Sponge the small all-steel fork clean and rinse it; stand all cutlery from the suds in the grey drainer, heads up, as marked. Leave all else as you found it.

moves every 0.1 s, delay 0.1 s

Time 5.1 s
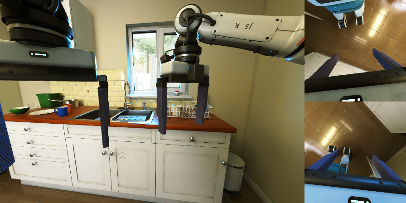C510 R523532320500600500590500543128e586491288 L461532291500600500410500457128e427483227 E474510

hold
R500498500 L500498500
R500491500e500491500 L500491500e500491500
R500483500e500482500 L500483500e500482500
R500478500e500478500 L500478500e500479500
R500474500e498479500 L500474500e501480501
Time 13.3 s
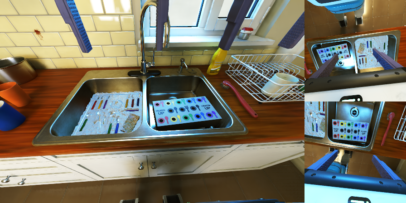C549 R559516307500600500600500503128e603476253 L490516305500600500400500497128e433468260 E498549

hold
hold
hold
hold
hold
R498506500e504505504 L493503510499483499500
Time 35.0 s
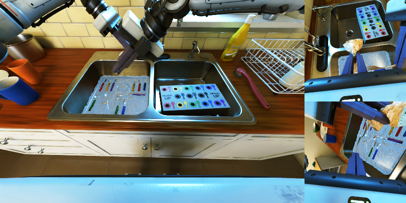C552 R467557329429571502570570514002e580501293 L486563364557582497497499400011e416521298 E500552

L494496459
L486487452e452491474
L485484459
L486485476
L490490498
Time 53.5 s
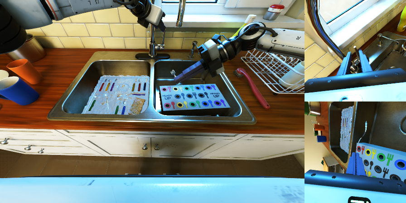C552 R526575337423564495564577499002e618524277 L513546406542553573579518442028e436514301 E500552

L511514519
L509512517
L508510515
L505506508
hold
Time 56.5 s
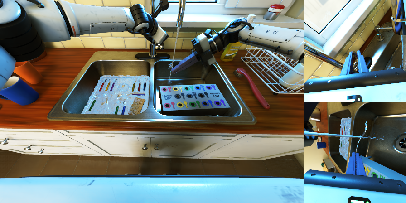C552 R525577355423564495564577499002e606527289 L518555406543544579567543439015e436515301 E500552

R501498493
R501498493
R501499495
R500499498
hold
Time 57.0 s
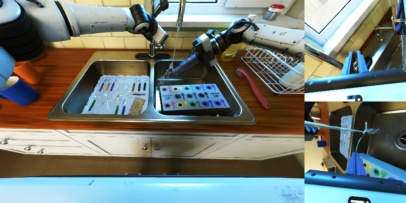C552 R526576352423564496564577499002e609527287 L518555406543544579567543439015e436515301 E500552

hold
hold
hold
hold
hold
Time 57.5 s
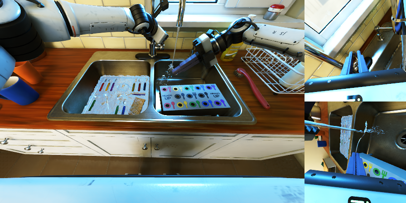C552 R526576352423563495564577499002e609527287 L518555406543544579567543439015e436515301 E500552

R501500497501500499500
R501500495501500498500
R501500494502500498500
R501501494502499497500
R501500494501499497500
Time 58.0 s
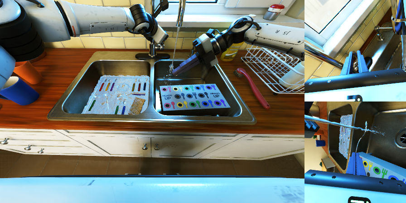C552 R526576350425566497566575501002e611525285 L518555406543544579567543439015e436515301 E500552

R500500494502499497500
R501501494502499496500
R501502494502499495500
R501504497505499489500
R501507501507498483500
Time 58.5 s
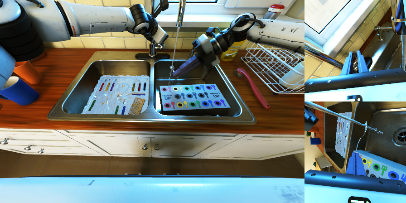C552 R526577346431573498572569505002e611521284 L518555406543544579567543439015e436515301 E500552

R501508503507497480500
R501508503507498479500e479473508
R502507504507498479500e476471507
R503507504507498479500
R502506504507498481500
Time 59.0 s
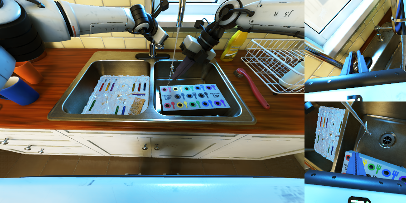C552 R527581348464593508592535516002e599507288 L518555406543544579567543439015e436515301 E500552

R501504505506498485500
R501502505502499494500
R501500505499500502500
R501499505498500505500
R499498505497500507500
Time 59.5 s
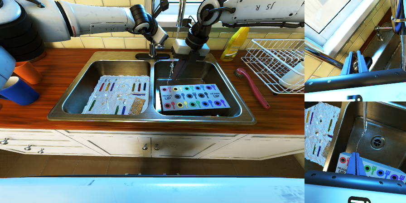C552 R527582351477597512596520519002e595506289 L518555406543544579567543439015e436515301 E500552

R498496504496501510500
R499495502495502513500
R499494499494502515500
R499494496492502517500
R499493495492503518500
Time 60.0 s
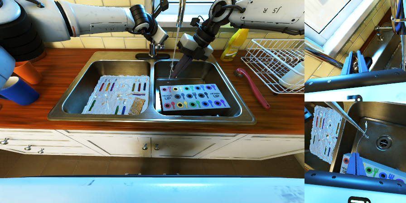C552 R526580352456590503589543514002e602514289 L518555406543544579567543439015e436515301 E500552

R499492496492503518500
R499492496492503518500
R499493496492503517500e510517497 L501500501500499500500
R500495498495502511500e505510499 L501499505497498498500
Re502503499 L501497510494496495500
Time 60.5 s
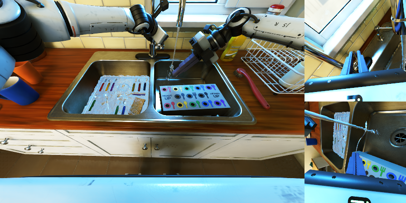C552 R526576350429570494570571500002e608524287 L518555407543546578568540439014e437516301 E500552

L501496515493495493500
L501496516493495493500
L500497517494495493500
L500497517495495494500
L500498517495495495500
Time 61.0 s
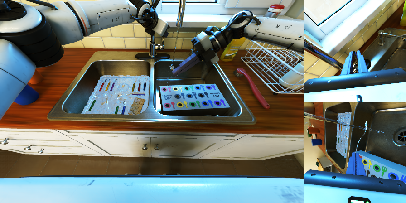C552 R526575349428570494570572500002e608523286 L519553412543552574576523439014e446521302 E500552

L499499516495495495500
L499499510497496497500
hold
hold
L497500505
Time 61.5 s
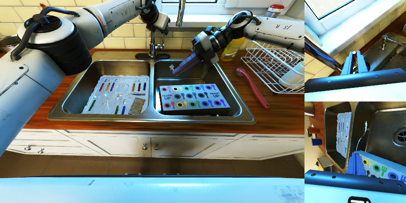C552 R526575349428570494570572500002e608523286 L519553416542555572580513442014e456523301 E500552

hold
L497500505501499500526
hold
hold
hold
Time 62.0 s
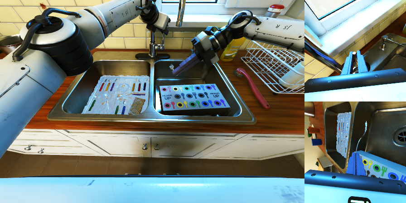C552 R526575349428570494570572500002e608523287 L519553416543555572581513442014e456524301 E500552

hold
hold
L499498499501500501500
L496494492502501501500
L492491486502501501500
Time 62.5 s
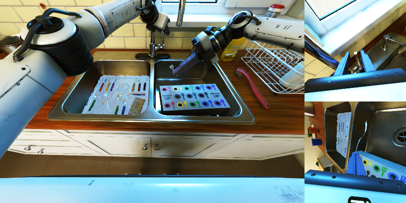C552 R526576349428570494570572500002e608523286 L518553416542554573581515443040e451522302 E500552

L490490482502501501500
L490489478501501501500
L484486468497500499500e460472492
R496499498501499500500 L478486459492498496500e456471487
R485496490503498500500 L476494453485496492500e457479486
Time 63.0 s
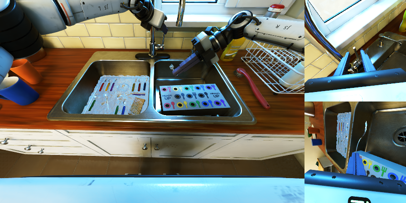C552 R526576349428570494570572500002e608524286 L511546402542554573581514443040e428508298 E500552

R475493485505497500500 L477504451479494489500
R472492483505497500500 L477508450476493488500
R472492483505497501500 L478509450474493487500
R472492483506497501500 L478509450474493486500
R472492483506497501500 L478509449474493486500
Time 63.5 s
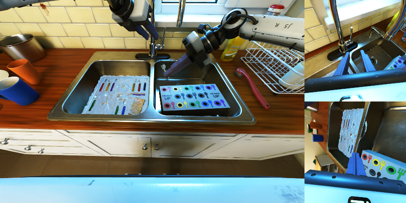C552 R512572341428570497569572511002e608520285 L498548375548570553586474456040e406506290 E500552

R472492482505497501500e495489501 L478508449474493487500
R472492483505497501500 L479507449474493487500
R472492483506497501500 L479507449474493487500e468510479
R472491483506497501500 L479507450474493487500
R472492483505497501500 L479506450474493486500
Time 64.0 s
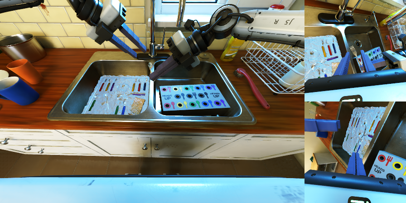C552 R496568331427569500567571523002e605515287 L486553347561575526579439490040e387512278 E500552

R475493485505498501500 L484508456478494488500
R486496491 L501513477487497493500
L517518496
L523522504
L519519505
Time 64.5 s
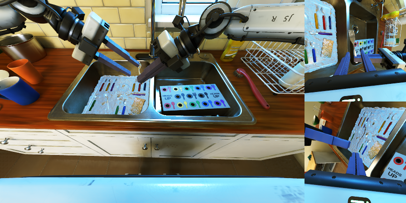C552 R488565326427568502566570528002e602512287 L487562334570570512569429513040e383518276 E500552

R500499500500499500500 L509510502
R500500500 L502503500
hold
hold
L500499500500500500460
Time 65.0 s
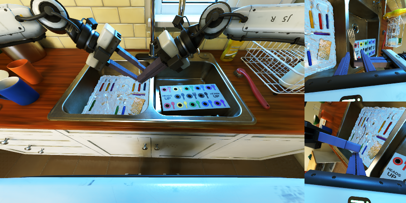C552 R488565326427568502566570528002e602512288 L489564334570570512569429513040e385519278 E500552

hold
hold
hold
hold
hold
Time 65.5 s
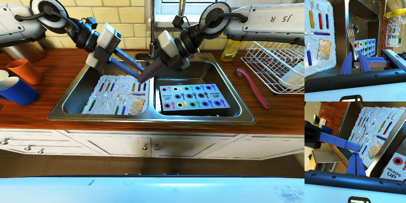C552 R488565326427568502566570528002e602512288 L489564334570571512569429513008e384519278 E500552

hold
hold
hold
hold
R499500500500500500525
